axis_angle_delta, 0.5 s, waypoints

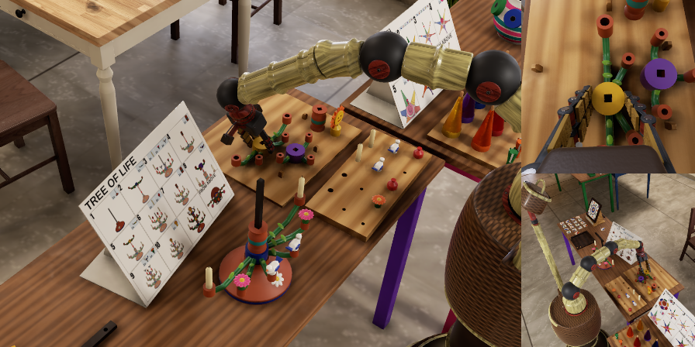R 764 183 43, 6 -46 -88, -99 -13 0, 52. Base. Camera -284 1311 1387, 49 -53 -69, -71 -71 4

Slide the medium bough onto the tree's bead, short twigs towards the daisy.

position: -0.6 0.7 6.1; rotation: 0.38 -0.34 0.86 0.7; gripper: 4.4
base: 0.0 0.0 0.0
